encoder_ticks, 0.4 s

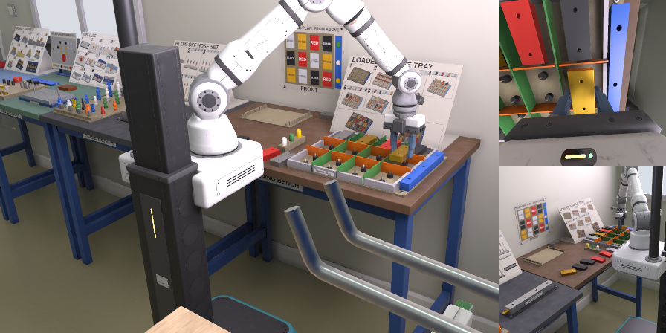R joints 49 44 96 0 40 -48, 431 -434 64, 0 0 -100, -3 -100 0, 42. Torso joints 555. Base. Camera -989 -978 673, 71 58 -40, 61 -79 -6
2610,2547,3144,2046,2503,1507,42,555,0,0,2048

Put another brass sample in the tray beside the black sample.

2612,2562,3144,2054,2486,1498,32,555,0,0,2048
